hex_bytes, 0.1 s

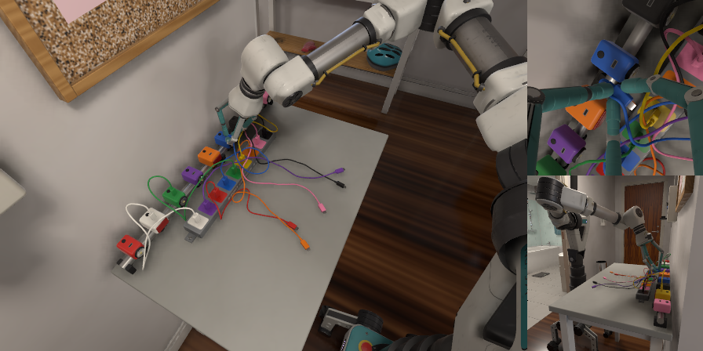R -123 577 605, -39 90 21, 79 44 -43, 10, tips 0 -9 198, 13 6 199, -10 3 198. Base. Camera 681, -3 79 62, 100 4 0

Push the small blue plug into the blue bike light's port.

7F27E67B9800800800FFF800800800800800800800800800800800800
